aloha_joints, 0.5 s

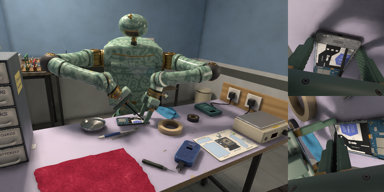R joints 112 36 -102 109 -80 46 -137, 510 5 59, -5 70 -72, 7 -71 -70, 5. L joints 108 36 -97 118 -117 75 162, 489 52 16, 7 -34 -94, 98 18 1, 74. Torso joints 140. Base. Camera 1277 -30 419, -94 9 -34, 8 100 5
[1.886, 0.630, -1.692, 2.063, -2.046, 1.306, 2.833, 0.67, 1.954, 0.625, -1.779, 1.895, -1.394, 0.806, -2.397, 0.05, 0.140, 0.000, 0.000, 0.000]

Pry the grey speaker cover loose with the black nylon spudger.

[1.881, 0.627, -1.690, 2.060, -2.045, 1.298, 2.830, 0.65, 1.940, 0.620, -1.766, 1.893, -1.381, 0.793, -2.403, 0.00, 0.140, 0.000, 0.000, 0.000]
